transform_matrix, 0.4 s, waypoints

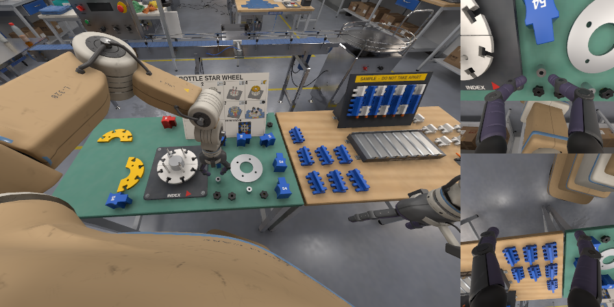R 294 -348 171, 0 0 -100, -18 98 0, 126, tips 0 -74 146, 0 74 147. L 348 164 76, -1 1 -100, 38 -93 -1, 36, tips 0 27 146, 0 -26 147. Base. Head 17 54. Camera 87 19 619, 55 17 -82, 30 -96 0
right matrix: -0.983 -0.183 -0.001 0.294 -0.183 0.983 0.002 -0.348 0.001 0.002 -1.000 0.171; gripper: 0.126; thumb: 0.000 -0.074 0.146; index: 0.000 0.074 0.147
left matrix: 0.925 0.380 -0.008 0.348 0.380 -0.925 0.010 0.164 -0.004 -0.013 -1.000 0.076; gripper: 0.036; thumb: 0.000 0.027 0.146; index: 0.000 -0.026 0.147
base: 0.000 0.000 0.000
head: 0.300 0.950

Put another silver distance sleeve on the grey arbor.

right matrix: -0.983 -0.183 -0.001 0.294 -0.183 0.983 0.002 -0.347 0.001 0.002 -1.000 0.171
left matrix: 0.937 0.349 0.005 0.347 0.349 -0.937 0.001 0.153 0.004 0.001 -1.000 0.066; index: 0.000 -0.025 0.147
